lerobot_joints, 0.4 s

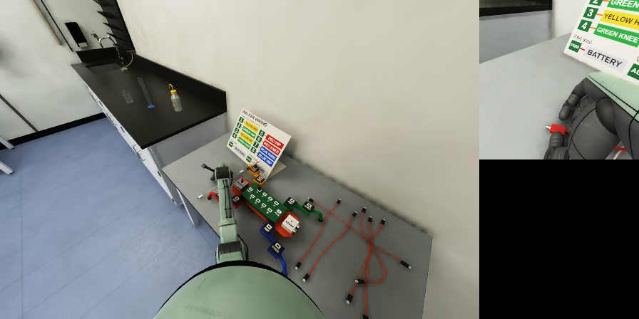R joints -9 23 83 1 -61 43, 766 151 5, 18 46 -87, 91 -41 -3, 12, tips 23 34 128, 23 78 130, 8 53 89, -13 48 79. Torso joints 587. Base. Head 0 44. Camera 113 0 772, 72 0 -69, 0 -100 0
{"j1.pos": -8.6, "j2.pos": 22.9, "j3.pos": 82.9, "j4.pos": 1.4, "j5.pos": -61.1, "j6.pos": 43.0, "grip.pos": 10, "thumb_x.pos": 22.7, "thumb_y.pos": 34.3, "thumb_z.pos": 128.3, "index_x.pos": 23.4, "index_y.pos": 77.9, "index_z.pos": 130.4, "middle_x.pos": 7.9, "middle_y.pos": 52.5, "middle_z.pos": 89.4, "ring_x.pos": -13.4, "ring_y.pos": 48.3, "ring_z.pos": 79.3, "t1.pos": 587.4, "forward.pos": 0.0, "left.pos": 0.0, "turn_left.pos": 0.0, "pan.pos": 0.0, "tilt.pos": 44.0}

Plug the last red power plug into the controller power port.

{"j1.pos": -8.6, "j2.pos": 22.7, "j3.pos": 81.7, "j4.pos": 1.3, "j5.pos": -59.4, "j6.pos": 43.1, "grip.pos": 9, "thumb_x.pos": 22.7, "thumb_y.pos": 35.3, "thumb_z.pos": 128.3, "index_x.pos": 23.6, "index_y.pos": 76.7, "index_z.pos": 130.1, "middle_x.pos": 7.9, "middle_y.pos": 52.4, "middle_z.pos": 88.9, "ring_x.pos": -13.4, "ring_y.pos": 48.4, "ring_z.pos": 79.2, "t1.pos": 587.4, "forward.pos": 0.0, "left.pos": 0.0, "turn_left.pos": 0.0, "pan.pos": 0.0, "tilt.pos": 44.0}
